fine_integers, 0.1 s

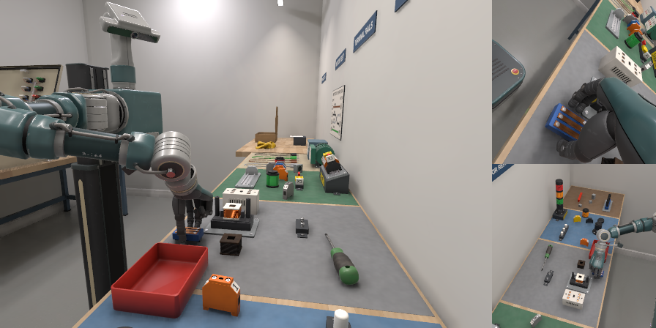R 398 -228 23, 0 0 -100, -14 99 0, 51, tips 15 13 125, 23 80 126, 6 79 126, -10 40 66, -21 39 60. Base. Camera 713 -770 302, -30 94 -19, 95 30 0
39827,-22776,2348,2243,-31331,5,5133,1538,1304,12466,2348,8004,12570,592,7871,12550,-971,4008,6641,-2145,3879,5978,0,0,0

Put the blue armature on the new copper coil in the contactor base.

39831,-22776,2347,2239,-31330,6,4434,1537,1662,12466,2348,7499,12570,592,7372,12550,-971,4008,6647,-2127,3890,5930,4,12,2
